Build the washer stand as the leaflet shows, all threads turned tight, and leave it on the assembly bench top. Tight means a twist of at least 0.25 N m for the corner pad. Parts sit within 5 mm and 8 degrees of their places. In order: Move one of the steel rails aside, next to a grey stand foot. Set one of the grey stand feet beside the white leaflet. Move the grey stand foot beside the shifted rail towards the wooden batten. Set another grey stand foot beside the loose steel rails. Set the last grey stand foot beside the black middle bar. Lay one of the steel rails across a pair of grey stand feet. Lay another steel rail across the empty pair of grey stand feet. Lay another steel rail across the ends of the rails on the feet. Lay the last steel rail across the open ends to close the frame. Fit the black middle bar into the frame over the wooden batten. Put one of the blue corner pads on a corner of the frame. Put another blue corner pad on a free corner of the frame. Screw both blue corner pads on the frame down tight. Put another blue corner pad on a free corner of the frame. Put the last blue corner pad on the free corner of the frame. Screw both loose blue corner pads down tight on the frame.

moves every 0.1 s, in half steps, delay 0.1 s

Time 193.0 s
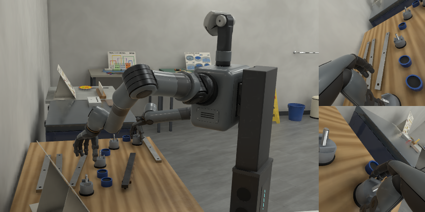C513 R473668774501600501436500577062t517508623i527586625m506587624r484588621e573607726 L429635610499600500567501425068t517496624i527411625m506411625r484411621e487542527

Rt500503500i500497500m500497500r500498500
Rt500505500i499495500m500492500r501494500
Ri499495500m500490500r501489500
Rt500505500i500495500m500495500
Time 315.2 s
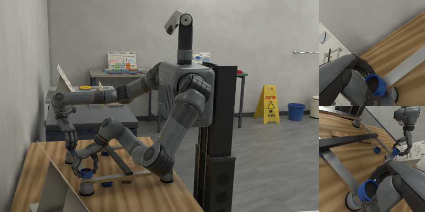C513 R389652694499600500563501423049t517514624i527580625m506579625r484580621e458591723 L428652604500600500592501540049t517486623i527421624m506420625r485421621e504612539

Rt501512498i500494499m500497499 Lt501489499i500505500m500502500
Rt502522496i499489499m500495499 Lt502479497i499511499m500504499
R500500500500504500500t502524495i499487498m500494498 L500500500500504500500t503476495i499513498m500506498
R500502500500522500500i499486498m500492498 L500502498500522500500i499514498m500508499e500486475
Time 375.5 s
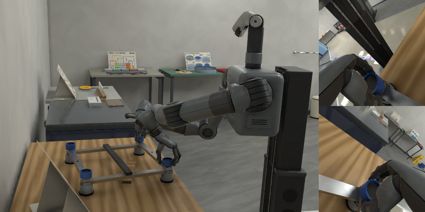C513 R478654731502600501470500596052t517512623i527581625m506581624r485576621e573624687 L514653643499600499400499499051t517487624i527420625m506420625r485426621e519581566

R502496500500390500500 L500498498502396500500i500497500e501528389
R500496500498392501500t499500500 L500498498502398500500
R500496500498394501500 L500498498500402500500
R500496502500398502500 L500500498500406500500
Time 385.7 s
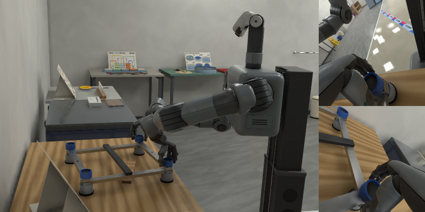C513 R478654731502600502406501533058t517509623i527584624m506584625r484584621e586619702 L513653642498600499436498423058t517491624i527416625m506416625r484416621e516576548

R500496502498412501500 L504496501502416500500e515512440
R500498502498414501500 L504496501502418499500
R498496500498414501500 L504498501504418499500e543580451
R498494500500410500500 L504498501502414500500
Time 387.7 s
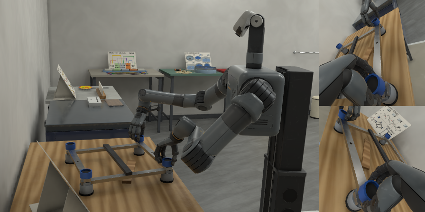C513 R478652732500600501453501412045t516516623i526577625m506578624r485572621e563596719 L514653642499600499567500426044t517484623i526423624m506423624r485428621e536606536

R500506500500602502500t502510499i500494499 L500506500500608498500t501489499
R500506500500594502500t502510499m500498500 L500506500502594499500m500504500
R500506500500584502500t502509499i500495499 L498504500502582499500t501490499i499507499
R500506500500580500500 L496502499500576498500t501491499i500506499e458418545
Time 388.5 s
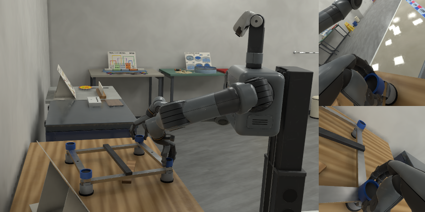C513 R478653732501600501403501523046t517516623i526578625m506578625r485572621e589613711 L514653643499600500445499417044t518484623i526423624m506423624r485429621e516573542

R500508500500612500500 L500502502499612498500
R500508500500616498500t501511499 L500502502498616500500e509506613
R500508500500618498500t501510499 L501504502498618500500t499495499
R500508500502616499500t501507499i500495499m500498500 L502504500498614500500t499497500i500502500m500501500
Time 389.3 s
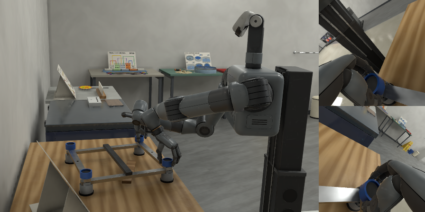C513 R478654731501600499513500599047t516515624i526578625m506578624r485572621e562621684 L514654643500600500408500540046t518485624i526423625m506423625r485428621e521575579

R504498501502412499500t500497500i500503500m500503500r500503500 L502500499500422502500t499502500i500497500m500497500r500497500
R502496499500392500500t499495500i500505500m500505500r499507500 L501498496500398502500t499506500i501494500m500494500r499493500e477508402
R502496499500384500500r499509500 L499498496500388500500i500495500r499489500e478498388
R500496500500384502500 L499498498502384500500t500503500i500497500r499491500
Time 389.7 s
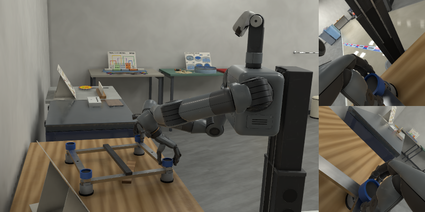C513 R478654732502600501450500587055t517511624i527583625m506583624r485578621e575623691 L514654643498600499402498481054t517489624i527418625m506418625r485423621e518577567

R498496500500386502500t500499500 L499498498502388499500t500501500
R500496500500390502500r500502500 L499496498502394500500e498478409
R500496500498402501500 L500498498502406500500
R500496502498416501500 L502498500502422500500
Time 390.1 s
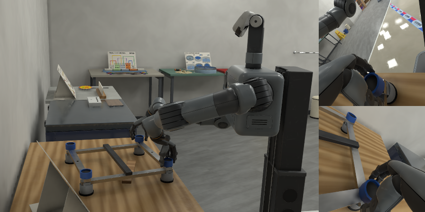C513 R478653732501600502401501515059t517509624i527584625m506584624r484584621e589613710 L513653642498600499452498412058t517491624i527416625m506416625r484416621e515572542

R500496502500424502500 L502498500502430499500
R498496501500424502500 L504498501502428499500
R498496500498422500500 L504500501502426500500
R498496500498414500500 L502500500500418502500
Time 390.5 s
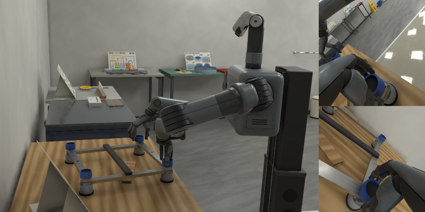C513 R478653732501600502409501459059t517509624i527584625m506584624r484584621e584604719 L514653643499600499503499400058t517491624i527416625m506416625r484416621e519578533

R498496500500402500500 L500498500500402502500
R498496501498398501500 L500498500501390502500
R498494501498402500500 L498498501501384502500
R500494500500416500500t500505500i500495500m500495500r500495500 L498498501500396502500t500495500i500505500m500505500r500505500
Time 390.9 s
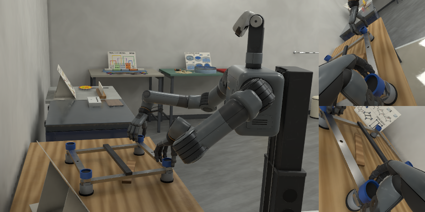C513 R478653732500600501450501413059t517509624i527584625m506584624r484584621e570598720 L514653642500600499564500423058t517491624i527416625m506416625r484416621e529597532

R500496500500432500500 L498498500500418502500e535552558
R500496498498454500500t500505500r500495500 L500498498500446502500i500505500m500505500
R499496498500480498500t500504500i500495500m500495500r500495500 L500498498498476501500t500496500i500505500m500505500r500505500
Rt500504500 Lt500496500m500503500
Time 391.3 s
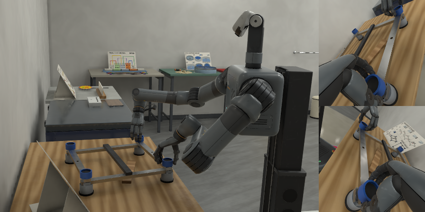C513 R478652731499600500492500400049t517514624i526579625m506579624r485578621e553590716 L514653642500600500594500466048t517486624i526421625m506421625r485421621e538610543

R500500500500500500500t500505500m500499500r500496500 Lt500501500i500501500m500501500
Rt501517497i499492498m500498499 Lt500491499i500506499m500503499r500505500
Rt502527494i499486497m500494498 Lt501481496i499511498m500506498
R500500498500512500500t502522496i499488498m500494499 L500502498500514500500t501477496i499513498m500507498
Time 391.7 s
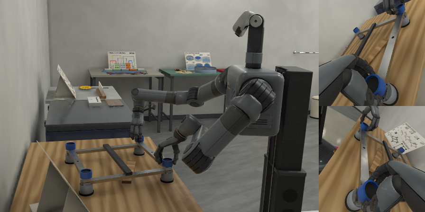C513 R478652732499600500492500400045t516517623i526578624m506578624r485575621e553590716 L514653642499600499594500466045t517484624i526422625m506422625r485427621e538610543

R500504498500532500500i499486498m500493499r500497500 L500506498500536500500t501480496i499513498m500508498
R500506498498556500500t503517497i499488498 L500506498500564500500t501483497i499511499m500507499r500502500e471460452
R500504498498576500500t503515498i499490499m500494499 L500506498500592498500t502486498i499509499m500506499
R500506498500592500500t503513498i499491499m500495499 L500506498500610498500t502488498m500505499
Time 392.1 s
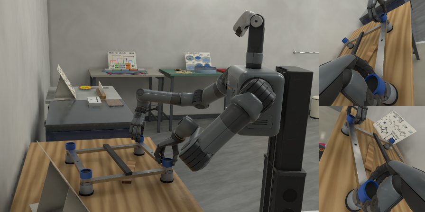C513 R478652732500600500463500407045t516516623i526578624m506577624r485572621e560594718 L514653642499600499577500436044t516483623i526423625m506422624r485428621e535606538

R500506500500602500500t502512499i499492500m500496500 L500506498500616498500t502490499i499508499e435390472
R500506500500600502500i499493500m500497500e594538494 L500506500500604498500t501491499i499507499
R500506500500588502500t502512499 L498504500500586498500t501492499
R500506500500578500500t502511499i500494499 L498502500500574498500t501493499
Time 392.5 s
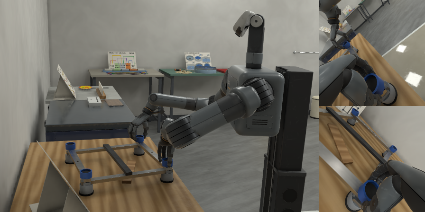C513 R478652732500600501412500453046t516515624i526577625m506577624r485572621e581601720 L514653642499600499510499400043t517483623i526423625m506423624r485429621e522584532

R500506500500574500500t502510499 L496502499500570498500i500505500m500504500e465416551
R500506500500572500500t502509499i500495499m500498500 L496502499500568500500t501494500
R500506500500574500500t502508499 L498502500500568500500e498516533
R500508500500584500500t502509499e498552442 L498502500500580500500t499494500
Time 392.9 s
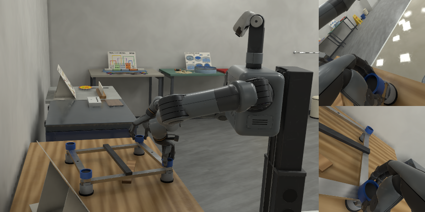C513 R478652732500600501400500506046t516515624i526578625m506577625r485572621e589608716 L514653643498600500459499409044t518484623i526423625m506423625r485429621e514567541

R500508500500598498500t502510499 L498502500500594498500t499495499i500504499m500502499
R500508500500610498500i499493499m500497499 L500504500499606498500t499496499i500503499
R500508500500616498500t501511499 L500504502498614500500t499497500
R500508500500616498500 L500502502498616500500t500496500i500503500m500502500
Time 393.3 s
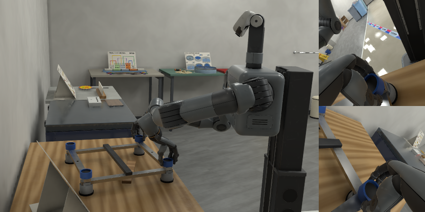C513 R478653732500600500438500578046t517515623i526577624m506577624r485572621e582621698 L514654643499600501406499467044t517484623i526424624m506424624r485429621e516576560

R500508500500618498500t501510499i500494500e404508437 L500502502498616500500t500494500m500502500e523498615
R500508500500606498500t501505500i500498500m500499500e405494450 L500502502498600500500t500497500i500501500m500501500
R500508500501590496500t501500500i500501500m500500501e415486460 L500502502498578501500t500500499i500499500m500499500
R500506498501536496500t501499500m500501500r500501500 L502502500498528501500t500501500i500499500r500499500
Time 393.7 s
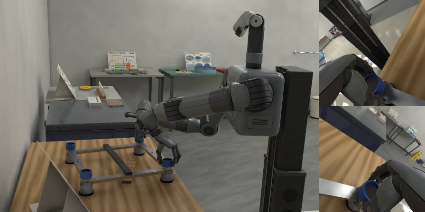C513 R478653731500600500502500600046t516515624i526578625m506577624r485572621e567621689 L514654643500600501405500532044t518485624i526423625m506424625r485429621e520575576

R500504500500474498500t501498500i500502500m500502500r500502500 L500502500498478500500t499502500i500498500m500498500r500498500
R502500500500424500500t500497500i500502500m500503500r500503500 L500500498500434500500t499502500i500498500m500497500r500497500
R502496500500396500500t500496500i500504500m500504500r500505500 L502500499500404502500t500504500i500496500m500496500r500495500e476504414
R502496499500386500500t500496500i500504500m500505500r499510500e594492562 L500498498500390500500t500504500i500495500m500495500r499490500
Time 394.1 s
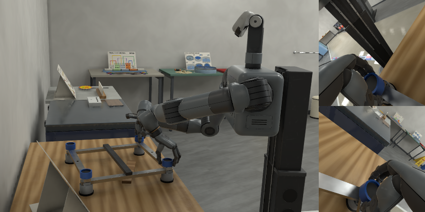C513 R478654732502600500466501594052t517512624i527580625m506580625r485575621e574622693 L514654643499600500400499498050t517487623i527420625m506420625r485426621e518576569

R500496500500384502500r499509500 L499498498500386500500m500496500r499489500
R500498500500386502500t500499500i500502500 L499498498500388500500i500498500
R500496500500388502500 L500498498500392500500e495476404
R500496500500396502500 L502498499502402499500
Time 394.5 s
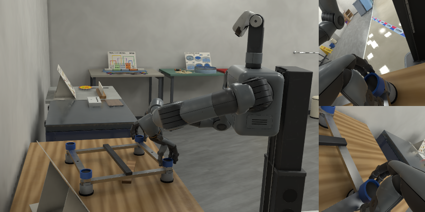C513 R478654732502600501412501547058t517509624i527583625m506584624r484583621e586618703 L513654643498600499426498432057t517490623i527416625m506416625r484416621e516575552

R500496502500410502500 L502498500502416499500
R500496502498420501500 L502498500502426500500e513510450
R498496501498420501500 L502498500502428500500e526550445
R498496501500418502500 L504498499502424500500
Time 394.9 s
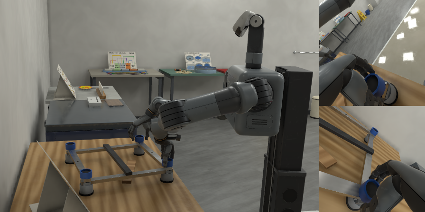C513 R478653732501600501403501476058t517509624i527584625m506584624r484584621e587605718 L514653643499600499486499401057t517490623i527416625m506416625r484416621e517575536

R498496500500414502500 L502500499500416500500
R498496500498404500500 L500500500500404502500
R500496502498398500500 L500500502500392502500
R498496501498402501500 L498498501501386502500
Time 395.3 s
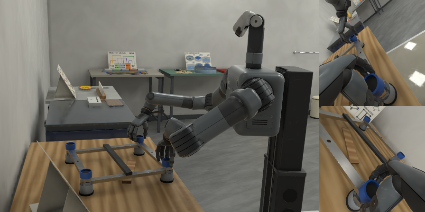C513 R478653732500600501434501425058t517509624i527584625m506584624r484584621e577599721 L514653642500600499544499410057t517490623i527416625m506416625r484416621e526591531

R498496500500414500500t500506500i499495500m500495500r500495500 L498496500501396502500t500494500i500505500m500505500r500505500
R499494498500430500500 L500496498500416502500
R500496498500454500500i500495500m500495500r500495500 L500498498498444501500i500505500m500505500e522530545
R500498500500478500500t500504500i500496500m500495500r500496500 L500500500498474501500t499500500i500501500m500501500r500505500
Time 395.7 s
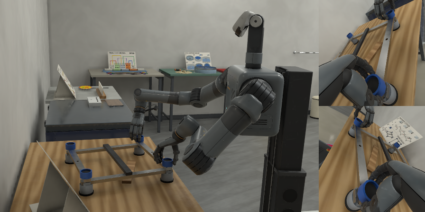C513 R478652731499600500488500401049t517514624i526579625m506579624r485579621e554591717 L514653642500600500592500461048t517486623i527420625m506421625r484420621e539611542

R500498500500494498500t500506500m500499500r500495500 Lt500490499i500505499m500502499r500506500
Rt501517497i499491499m500497499 Lt501479497i499511499m500505499
Rt502527494i499486497m500494498 Lt502472494i499514498m500507498
R500500500500510500500t501522496i499488498m500495499 L500502500500510500500t502477495i499512498m500506499
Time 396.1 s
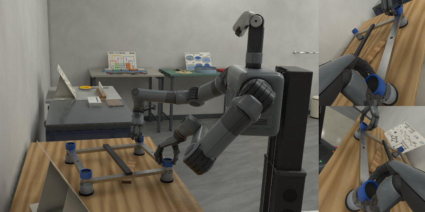C513 R478652732500600500491500400045t517516624i526578625m506578624r485575621e553590717 L514653642500600500593500464045t516484623i526422624m506422624r485425621e539611543

R500504498500530502500i499487498m500493499r500497500 L500506500500534500500t502479496i499513498m500507499r500503500
R500506498500552502500t502517497i499489499 L499508498500562500500t502482497i499511499
R500506498498572500500t502515498i499491499m500494499 L499508498500590498500t503485498i499509499m500506499e456438444
R500506500498590500500t503512498i499492499m500496499 L498508500500608498500t503487498i499508499m500505499e443412449
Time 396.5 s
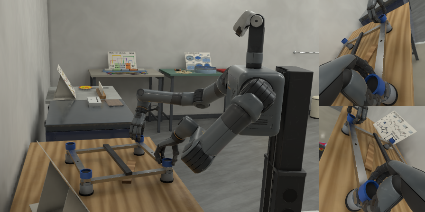C513 R478652732499600500464500407044t516517623i526577625m506578624r485572621e561593719 L514653643499600500577500436044t516483623i526422625m506422624r485428621e536607538

R500506500500602500500t503511499i499493500e609538509 L500508500500614498500t503489498i499507499
R500506500500600500500t503510499i500494500m500497500 L500508500500604498500t502490499i500506500m500504500
R500506500498590500500t502510499 L500508500500588498500
R500506500500582502500t502509499 L498506500500578498500
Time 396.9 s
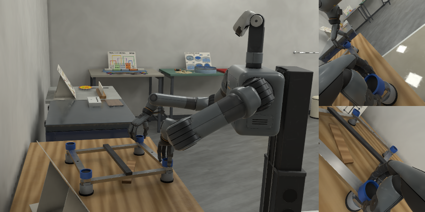C513 R478652732500600501412500452045t517516624i526577625m506577624r485572621e581600721 L514653642500600499510499400044t517484623i526423625m506422624r485428621e523586532

R500506500500578500500i500495499 L496502499500574500500e463420549
R500506500500578500500t501508499 L496502499500572500500t500492499i500504499m500502499
R500506500500580500500m500498499 L498502501500574498500t499495499i500503499
R500508498500590500500e495558437 L498502501500586498500t499496500m500502500
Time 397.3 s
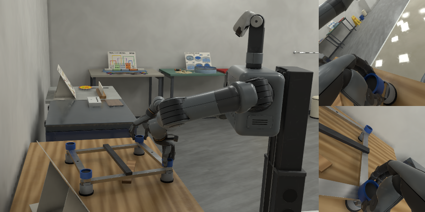C513 R478653732500600501400500508046t517516623i526578625m506578625r485572621e590607717 L514654642499600499457499410043t518483623i526423625m506422624r485428621e515570541

R500508500500604498500t501509499i499494499m500497499 L500500502500598498500t499494500
R500508500500612498500t502511499i499493499m500496500 L500502502500608500500t499492500i500505500m500503500
R500508500500616498500t502512499i499492499 L500502502500614500500
R500508500500618498500 L501502502498616500500t499492499m500504499e516500617
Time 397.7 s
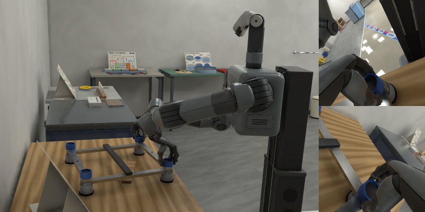C513 R478653731501600501433500575045t517516623i526578624m506578624r485572621e585618703 L514654642499600500408499461043t517483624i526423625m506423625r485428621e516575556

R500508500500616498500t501510499i499494499 L501502502498614500500t500494499i500503499m500503499
R500506498502604499500t501504500i500498500m500499500e407494450 L501502502498596500500t500497500i500501500m500501500
R500506498503580497500t500499500i500501500m500501500 L501502502498568500500t501500500i500499500m500499500
R502506499501526496500i500502500m500502500r500502500 L501502502498520500500t500501500i500498500m500498500r500498500
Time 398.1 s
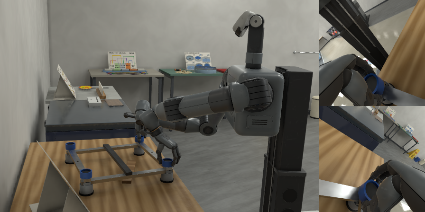C513 R478653731501600501511499599047t517515624i526578624m506578625r485572621e563620688 L514654643499600500408499538045t518485624i526423625m506423625r485428621e521575579

R502506500499468498500t500498500i500502500m500502500r500503500 L502502500498470500500t499501500i500498500m500497500r500497500
R502502500500422500500t500497500i500502500m500503500r500504500 L502500499500428500500t499502500i500497500m500497500r500496500e480504439
R502496500500396500500t500494500i500504500m500505500r499506500 L502498499500402502500t500505500i500495500m500495500r499494500
R502496500500384500500r499510500e595490565 L500496498500390500500t500505500i501494500m500495500r499490500e477498393
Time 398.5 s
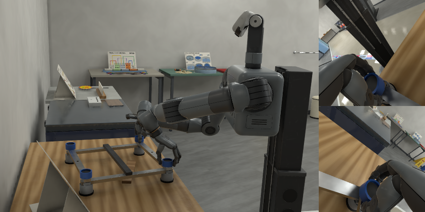C513 R478654731502600501475500597051t517513624i527580624m506581625r485575621e570621691 L514654643499600500400499505049t517486624i527420625m506420624r485425621e519576574

R500496498498384500500t500497500 L500498498502388500500i500496500
R500496500498386501500 L499498498502390500500i500499500
R500496502498390501500 L499498498502396500500e496476408
R500496500500400502500t500501500 L500498498502406500500
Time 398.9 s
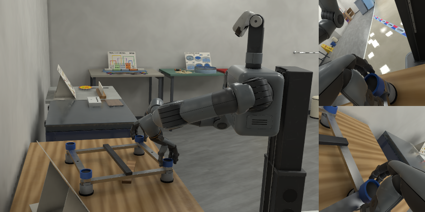C513 R478654732503600501411502546058t517509624i527583624m506584625r484584621e586617705 L514654643498600499428498431058t517490624i527416625m506416624r484416621e515575552

R500496502500414502500 L502498500502420500500
R500498502498420501500 L502498500502428499500e510508451
R500496502498422501500 L502496500502430499500
R498496501498422501500 L502500499502428500500e535576451
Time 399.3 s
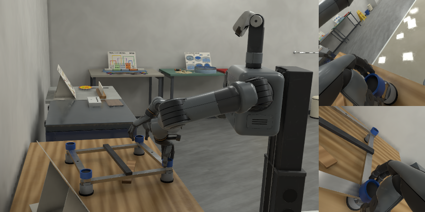C513 R478654732501600502401502483058t517510624i527583624m506584625r484584621e589605718 L514653643499600499479499402058t517491624i527416625m506416624r484416621e516570539

R498496501498414500500 L502500499501420502500
R498496500498404500500 L500498500501406502500
R498494500498398501500 L500498502500392502500
R498496501498400501500 L498498501500388502500
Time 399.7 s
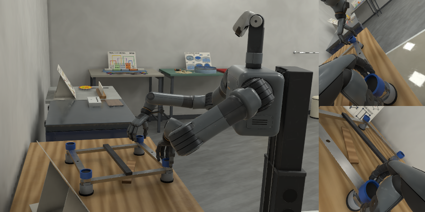C513 R478653732500600502433501426058t517510624i527583624m506584625r484584621e577598722 L514653642500600499541499409058t517491624i527416625m506416624r484416621e525590531

R500496502498414500500t500505500i499495500m500495500r500495500 L498498500501398502500t500495500i500505500m500505500r500505500e550580547
R500496500500436500500 L498498500500420502500
R500496498500460500500t500505500i500495500m500495500r500495500 L500498500500450502500t500495500i500505500m500505500
R500498498500482498500t500504500i500496500m500495500r500495500 L502498499500478502500t500496500i500505500m500505500r500505500
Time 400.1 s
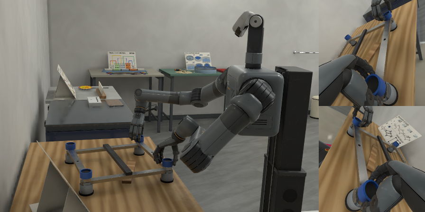C513 R478652731499600500483500402050t517513624i527579624m506580625r484580621e558591719 L514653643500600500588500453050t517487624i527420625m506420625r484420621e536607539

Rt500504500i500498500m500499500r501494500 L500500498t500501500
Rt501515498i499492499m500497499 Lt501490499i500506500r500505500
R500498500t502525495i499487498m500494498 L500500500498500500500t501479496i499511498m500505498
Lt502473494i499514497m500506498
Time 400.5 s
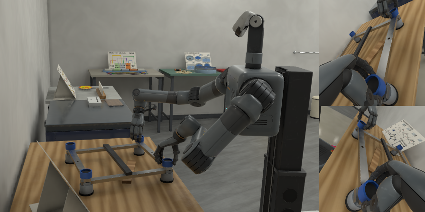C513 R478652732500600500487500401045t517516623i526578624m506578624r485574621e555590717 L514653643499600499591500458045t517485624i526423625m506422625r485425621e537609541

Rt502522496i499486498m500492499r500498500 L500500498t501478496i499512498m500505499
Rt501518497i499488499m500493499r500497500 Lt502480496i499512498m500507499r500503500
Rt501515498i499490499m500494499 Lt501484497i499511498
R499498498t501513498i499492499m500496499 Lt501486498i499510499m500506499
R499498498t501510499i499493499 Lt501488498i499508499m500505499
Rt501508499i500494499m500497499 Lt501489498
Rt501507499i500495499 Lt501490499i499507499m500504499
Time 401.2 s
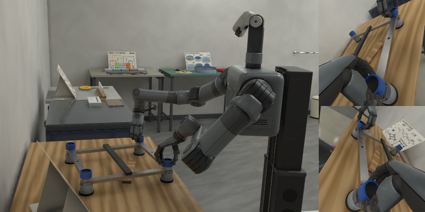C513 R478652731500600500487500401045t517516624i526577625m506577625r485571621e555590717 L514653643499600499591500458045t517484623i526422625m506422624r485429621e537609541

R499498498 Lt501490499
R499498498500504500500m500498500 L500500498500504500500
R500500498500520500500t500510499 L500504498500524500500
R500504498500540502500t500511499i500495500m500498500 L502508499500548500500
R500504498500562500500 L502508499500578498500e464444452
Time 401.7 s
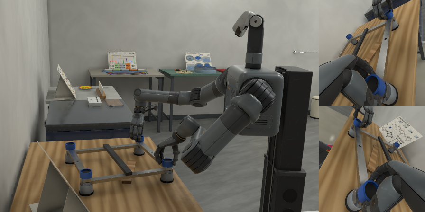C513 R478652731500600500477500403046t517515624i526577624m506577625r485571621e557591718 L514653643499600499585501448045t517485623i526423625m506423624r485429621e537608540

R500504498498582500500t501511499 L500508498500602498500e446416452
R500504500500598500500t502510499 L500508498500610498500
R500504500500604500500e604532505 L500506498500608498500
R500504498500594500500t502509499 L500502498500592498500
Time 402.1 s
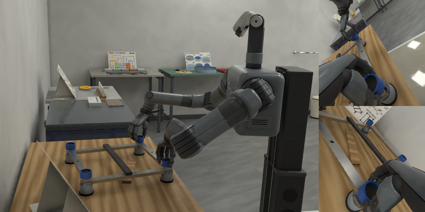C513 R478653732500600501424501435046t516515624i526577625m506577625r485571621e575597722 L514654643499600499529499404044t517484623i526424624m506422624r485429621e527593531

R500504498500580502500i500496499 L498502500500574498500
R500504498500572502500t502508499 L496502499500566498500
R500504498500572500500 L496502499500566500500e478450546
R499504498500574498500t503509500 L496502499500568500500
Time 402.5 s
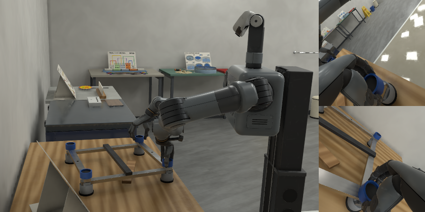C513 R478653732499600501401499488046t516515623i526577624m506577625r485571621e589602721 L514654643499600499474499403044t517484623i526424624m506423624r485429621e515570539

R499504498500580498500t503510499 L498502500500574498500t499492499i500505500m500503500
R499506498500594498500i500494499m500497499 L498502500500586498500
R499506498500606498500i500494500 L500502502500600498500
R499506498502612499500t502509499 L500502502500608498500t499493499i500505499e506518598
